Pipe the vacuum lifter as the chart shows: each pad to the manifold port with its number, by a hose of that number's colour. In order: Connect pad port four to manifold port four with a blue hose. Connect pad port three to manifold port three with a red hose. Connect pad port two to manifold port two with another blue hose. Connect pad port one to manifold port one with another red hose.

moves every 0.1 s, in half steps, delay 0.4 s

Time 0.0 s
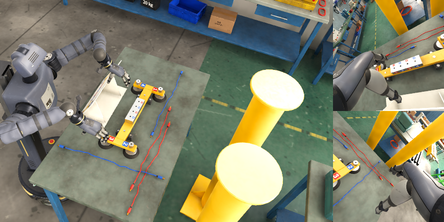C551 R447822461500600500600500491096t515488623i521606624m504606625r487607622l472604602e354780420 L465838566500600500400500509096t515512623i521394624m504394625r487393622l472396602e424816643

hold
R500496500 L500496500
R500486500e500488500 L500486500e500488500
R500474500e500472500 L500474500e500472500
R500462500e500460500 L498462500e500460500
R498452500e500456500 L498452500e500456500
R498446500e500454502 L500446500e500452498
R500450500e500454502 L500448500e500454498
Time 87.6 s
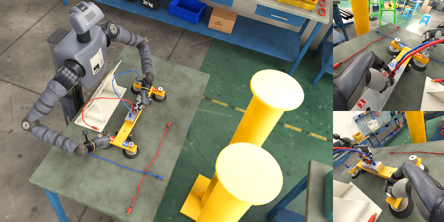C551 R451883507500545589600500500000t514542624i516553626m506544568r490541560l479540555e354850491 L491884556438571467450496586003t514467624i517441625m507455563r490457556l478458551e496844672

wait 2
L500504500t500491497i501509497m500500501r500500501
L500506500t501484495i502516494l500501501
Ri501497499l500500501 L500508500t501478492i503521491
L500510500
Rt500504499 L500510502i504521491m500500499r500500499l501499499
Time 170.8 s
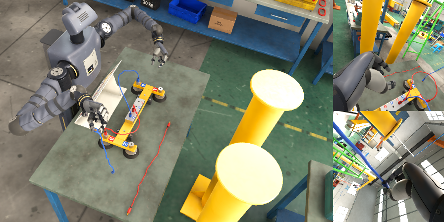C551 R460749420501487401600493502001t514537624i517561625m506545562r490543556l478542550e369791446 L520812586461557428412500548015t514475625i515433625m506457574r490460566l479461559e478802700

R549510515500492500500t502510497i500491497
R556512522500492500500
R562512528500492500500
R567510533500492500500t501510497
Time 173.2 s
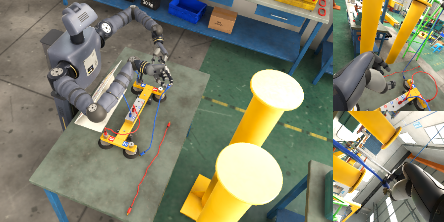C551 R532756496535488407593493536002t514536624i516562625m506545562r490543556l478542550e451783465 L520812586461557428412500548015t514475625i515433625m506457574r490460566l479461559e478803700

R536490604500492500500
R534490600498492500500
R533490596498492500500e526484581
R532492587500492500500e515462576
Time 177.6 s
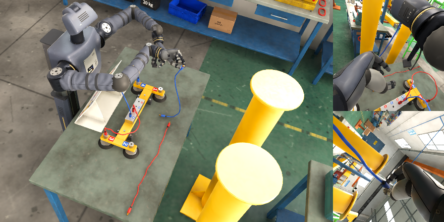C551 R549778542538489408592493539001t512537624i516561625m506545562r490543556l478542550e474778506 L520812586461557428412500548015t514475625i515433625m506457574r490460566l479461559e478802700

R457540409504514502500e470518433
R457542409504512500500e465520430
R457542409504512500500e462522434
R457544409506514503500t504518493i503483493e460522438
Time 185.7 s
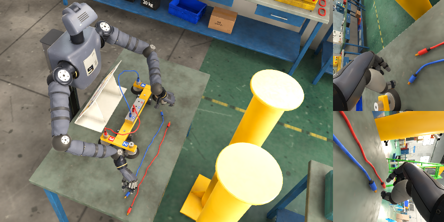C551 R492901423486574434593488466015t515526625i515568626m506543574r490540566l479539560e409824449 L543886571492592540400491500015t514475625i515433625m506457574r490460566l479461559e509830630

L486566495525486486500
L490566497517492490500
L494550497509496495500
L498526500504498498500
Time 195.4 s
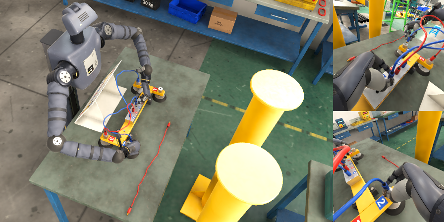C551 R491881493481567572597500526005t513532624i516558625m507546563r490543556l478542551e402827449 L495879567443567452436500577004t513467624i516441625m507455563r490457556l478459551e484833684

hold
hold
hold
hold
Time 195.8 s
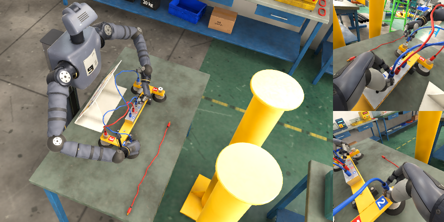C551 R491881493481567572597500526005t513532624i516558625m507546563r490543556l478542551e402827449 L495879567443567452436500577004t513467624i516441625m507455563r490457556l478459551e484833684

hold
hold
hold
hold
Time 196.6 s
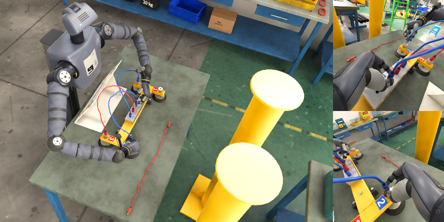C551 R491881493481567572597500526005t513532624i516558625m507546563r490543556l478542551e402827449 L495879566443567452436500577003t512467624i516441625m507455563r490457556l478459551e484833684

hold
hold
hold
hold
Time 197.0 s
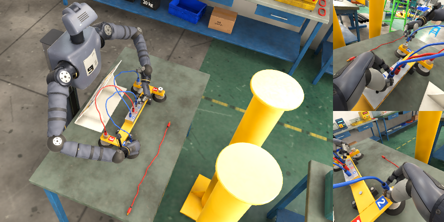C551 R491881493481567572597500526005t513532624i516558625m507546563r490543556l478542551e402827449 L495879566443567452436500577003t512467624i516441625m507455563r490457556l478459551e484833684

hold
R502506502502500502500 L500502500
R504510502504500504500 L500506502
R504510502502500504500 L500508502
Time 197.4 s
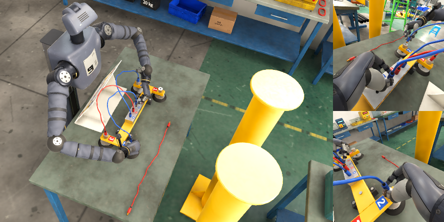C551 R491881493481567572597500526005t513532624i516558625m507546563r490543556l478542551e402827449 L495879567443567452436500577003t512467624i516441625m507455563r490457556l478459551e484833684

R502508500 L500508500
R500508502 L500508500
R498508502 L498506500
R500506500 L500504500
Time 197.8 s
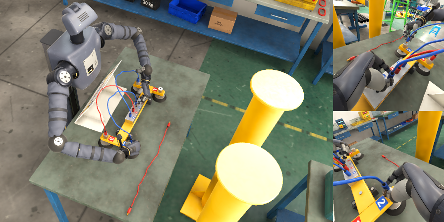C551 R492883493479566573597502526005t513532624i516558625m507546563r490543556l478542551e404828449 L495880567443567452436500577003t512467624i516441625m507455563r490457556l478459551e483834684

R500504500 L500504500
L500504500
hold
hold
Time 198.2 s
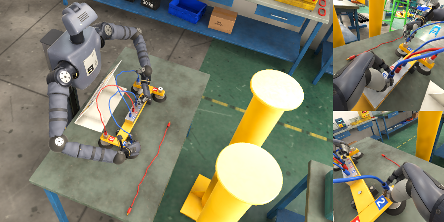C551 R492884493479566572597502526005t513532624i516558625m507546563r490543556l478542551e404828450 L495881567443567452436500577003t512467624i516441625m507455563r490457556l478459551e483834683

hold
R500504498 L500504500
R500506498 L500506502t503491498
R500506500t502512497 L500508502t503489497i502511496
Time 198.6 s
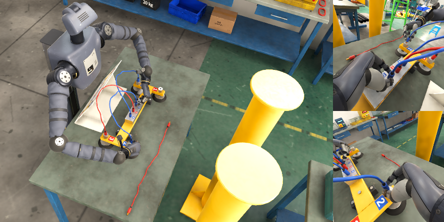C551 R492885493479566572597502526005t514532624i516558625m507546563r490543556l478542551e404829450 L495882567443567452436500577003t512467624i516441625m507455563r490457556l478459551e483835683

R500508500t501514496i502488496 L500508500t503487497i502513496
Rt501516495i502486495 Lt502485495i502514495
R498506500t501518494i503484494 Lt502482494i502516494
Rt501520493i503482493 Lt502481493i502518492
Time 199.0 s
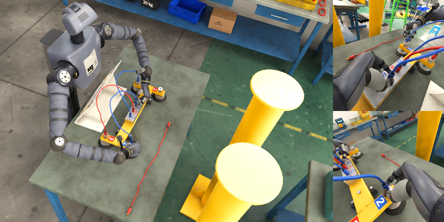C551 R492885493479566572597502526005t514532624i516558625m507546563r490543556l478542551e404829450 L495882567443567452436500577003t513467624i516441625m507455563r490457556l478459551e483835683

Rt502522492i504480492 Lt502479492i503520491
hold
Li502519492
hold
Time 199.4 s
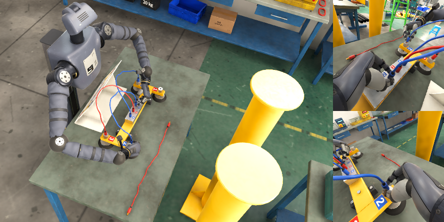C551 R492885493479566573597502526004t514533624i516558625m507546563r490543556l478542551e404829450 L495882567443567452436500576003t513466624i517442625m507455563r490457556l478459551e483835683

hold
Rt503521492i494482491
Lt504480493
Rt504521492
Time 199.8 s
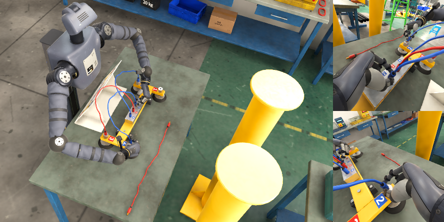C551 R491886493479566572597502526002t514533624i526555625m507546563r490543556l478542551e404829450 L494883567443567452436500577002t513466624i520442625m507455563r490457556l478459551e483835683

hold
Rt506522492
hold
hold
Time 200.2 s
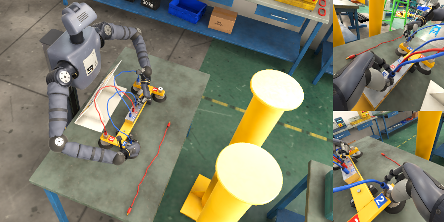C551 R491886493479566572597502526003t514533624i525555625m507546563r490543556l478542551e404829450 L494882567443567452436500577002t513466624i519442625m507455563r490457556l478459551e483835683

hold
Rt506522492i495480490
hold
R504498504 Lt505479493
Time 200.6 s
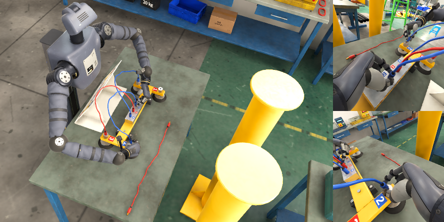C551 R491886493479566572597502526003t515533624i525556625m507546563r490543556l478542551e404829450 L494882567443567452436500577002t513466624i519442625m507455563r490457556l478459551e483835683

R504496502t507522492i497480491 L502502500
Rt507521492i497481491
Rt506515496i498488495
R498502500t504514496i500489496
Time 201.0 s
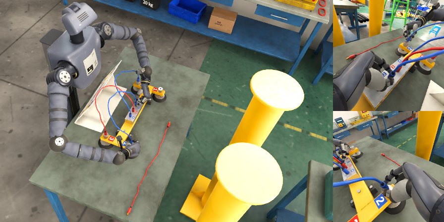C551 R491886493479566572597502526003t516533624i523556625m507546563r490543556l478542551e404829450 L494883567443567452436500577002t513466624i519442625m507455563r490457556l478459551e483835683

Rt504516495i502487495 L498502498
Rt503519494i502484494
Rt502519493i503482493
Rt502519493i504481492
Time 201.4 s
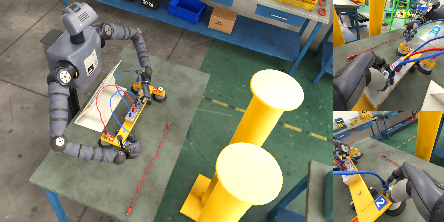C551 R492885493479566572597502526004t517532624i516558625m507545563r490543556l478542551e405829450 L495883567443567452436500577002t514466624i519442625m507455563r490457556l478459551e483835683

Rt502520493i504480492
Rt501520492
Rt500514495i499485494
Rt500509497i497490496
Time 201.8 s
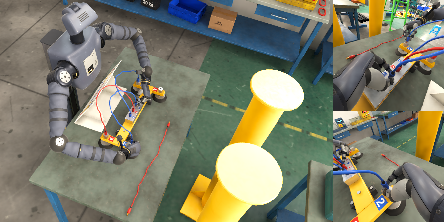C551 R492885493479566572597502526003t518534624i516558626m507545563r490543556l478542551e404829450 L495883567443567452436500577002t514466624i519442625m507455563r490457556l478459551e483835683

hold
Rt502511497
Rt502510497i501491497
hold
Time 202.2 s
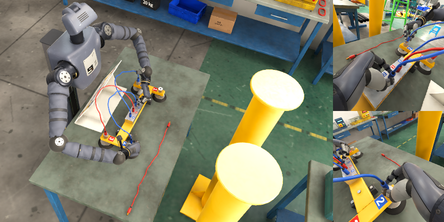C551 R492885493479566572597502526004t516533624i516558625m507545563r490543556l478542551e404829450 L495883567443567452436500577002t514466624i519442625m507455563r490457556l478459551e483835683

hold
R500502498t501510497 L500502498t505478492i501521491
R502502496 L502502498
R502506496t501511497i502489497 L502504498
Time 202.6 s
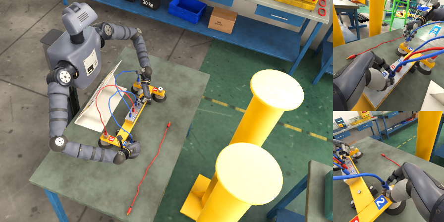C551 R492885493479566572597502526004t516533624i516559625m507545563r490543556l478542551e404829450 L495883567443567452436500577002t514466624i519442625m507455563r490457556l478459551e483835683

R500508498t501514496i502487496 L500508498
R500510498t501516495i503484494 L500510498
R500512498t500518494i503482493 L500512498
Rt500520493i503480492
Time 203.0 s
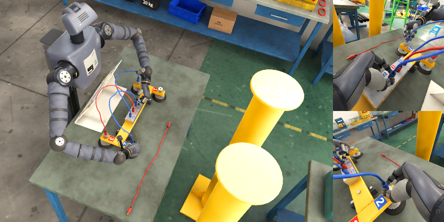C551 R492885493479566572597502526004t516533624i516558625m507545563r490543556l478542551e404829450 L495883567443567452436500577002t515466624i519442625m507455563r490457556l478459551e483835683

Rt500522492i504478491
R500506500
Rt500522492
hold
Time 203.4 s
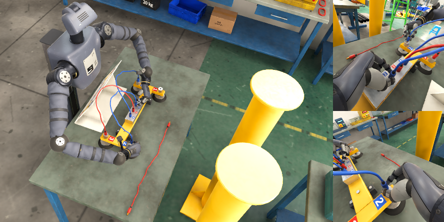C551 R492886493479566573597502526004t517533624i516558625m507545563r490543556l478542551e405830451 L495884567443567452436500577003t516466624i520442625m507455563r490457556l478459551e483836683

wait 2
R500504500t499512496i502488496 Lt501487496i499512495
R498502500t500501500i500499500 L498502498t500499500i500501500
R498500500494500499500t500499500i500501500 L496500498505500494500t500501500i501499500
R498498502484500496500t500498500i500502500 L496500498509500489500t500503500i501498500
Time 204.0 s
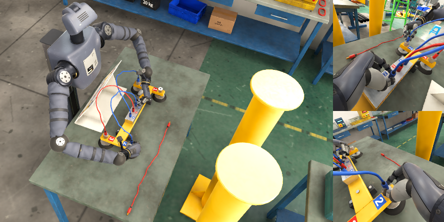C551 R492887493479566573597502526003t516533624i516558625m507545563r490543556l478542551e405830451 L495884567443567452436500577003t516466624i520442625m507455563r490457556l478459551e483836683

R498494504477500492500t500497500i500503500 L494496497516500481500t500503500i500497500
R495492506471500489500t499495500i499506500m500500502r500499502l500499501 L492494497520500478500t500504500i499496500m500501502r500501502l500501501
R495492508469500489500t499497500m500498504r500499504l500498504e489464485 L494492497520500476500i498496500m500501506r500500504l500501503
R497492506469500491500m500498507l500499503 L496494498518500476500t499502500i497497500m500502507r500501503
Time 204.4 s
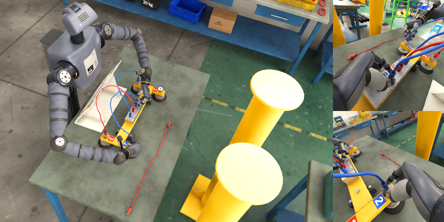C551 R492887493480570569597502526007t516531624i516560626m507545563r490543556l478542551e404828450 L495884566446570454436500577006t516469625i520440625m507455563r490457556l478459551e484835683

R500492504477500492500m500499504r500499506l501499505 L498496498514500481500t499500500m500500506r500502506l501501506
R500494504484498494500r500500504 L498498498511500487500i498499500m500500505
R500498502492500497500m499500502r500500503l500500503 Lm500500502r500501505l501501504
Rr500500502l500500502 Lm500500502r500500502
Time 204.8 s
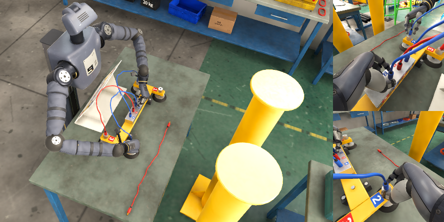C551 R491886493485583554597501526012t516527624i515565626m507544566r490542559l478540553e401823448 L494883566457583464436500576011t516472625i518435625m507457567r490458559l478460553e485835682

R498502500500500500500m500500502r500500502 L500498500r500500502l500500501
Rm500500502 Lm500499502
R500500500m500500502r500499501l501500501
Rm500500502r500499501
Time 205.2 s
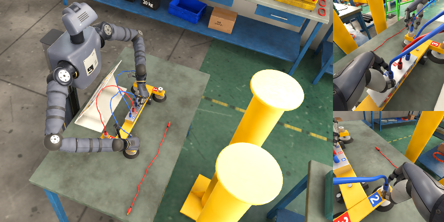C551 R491885493488588545597500526013t515527624i515566626m506543570r490541563l478540557e401820446 L494883566464588470435500576012t515472625i516434625m507457572r490460565l479461559e485836680

Rt500505500i501494500m500501503 Lt500495500i500504500
Ri501493500 Lt500494500i500505500
Rt500505500i501493500 Lt500494500i500505500
Rt500505500i501493500 Lt500494500i500506500
Rt499501500i500496499 Lt500498499i500502499
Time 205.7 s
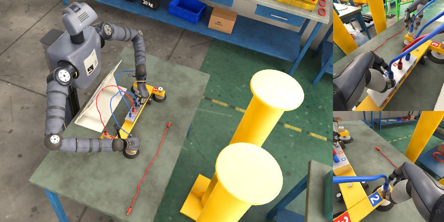C551 R491885493488588545597500526012t515527624i515566626m506543573r490540566l479539559e400820446 L494883566464588470436500576012t515472625i516434626m507456574r490460566l479461559e485836680

Rt500508497i501490496m500500498r500500499l500500499 Lt501492497i502508497m500500498r500500499l500500499
Rt501515495i502484494m500500497r500500497l500500497 Lt502485494i503515494m500500497r500500497l501500497
Rt502519493i503481492m500500497 L500500500t502481493i503518493m500500497
Rm500500497r500500497l501500497 Lm500500497r500500497l501499497
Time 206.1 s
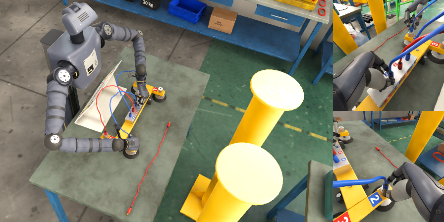C551 R491885493488588545597500526005t515532625i516560627m506544575r490540566l479540559e401820446 L494883566464588470436500576004t515467625i515439626m507456574r490460566l479461559e485836680

Rt502519493m500500497r500500497 Lm500500497r500500497
Rm500500497l501501498 Lm500500497r500500497l500500498
Rm500500497r500500497l500500498 Lm500500497r500500497l500500498
hold
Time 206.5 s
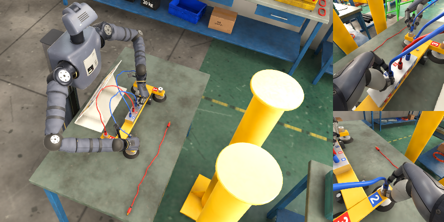C551 R491885493488588545597500526003t515533624i516558626m506544572r490540563l479540557e401820446 L494883566464588470436500576002t515465624i516440625m507456571r490460563l479461557e485836680

Rt503521493i504479492m500500497r500501497l500500498 L500500500t502481493i503519493m500500497r500499497l500499498
R498504500t503522492i504478491m500500497l500501498 L500504500t502479492i503521492m500500497l500499498
R498506500500500498500i504477490m500500497 L498508502498500498500m500500497
R498506500t503522492m500500497r500501499l500501499 Lm500500497r499499499l500499499
Rl500501499 Li504521491m500499498l500499499
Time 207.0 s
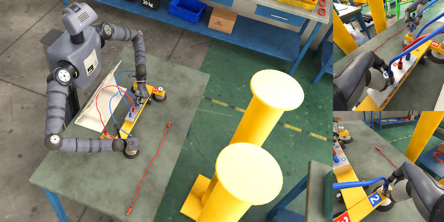C551 R491885493488588545597500526003t515533624i516558626m507544567r490540559l479540553e401820446 L494883566464588470436500576002t515465624i516440625m507456567r490460559l479460554e485836680

Rr500501499 Lr500499499
Rt504522492r499501499 Lr500499499
hold
R498508500500500500500t505528488i506471486 L500508502t503473488i505526488r500499500
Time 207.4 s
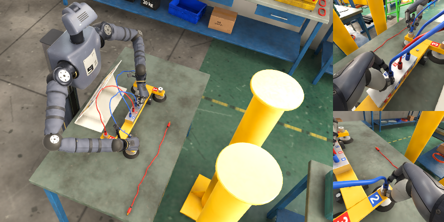C551 R491885493489588545597499526003t515534624i516558626m507545563r490541557l478541551e400820446 L494883566465588469436502577002t515465624i515440625m507455563r490459557l478458552e485836680

R498512498500500498500t505534483i507466481r500501500 L500512502500500500500t504467484i507532483
R496518498500500498500 L498518504498500498500
R494524497500500496500i507465481 L497524506496500496500t503467484
R494528497500500496500t504533484i507465480 L497528506i507533483
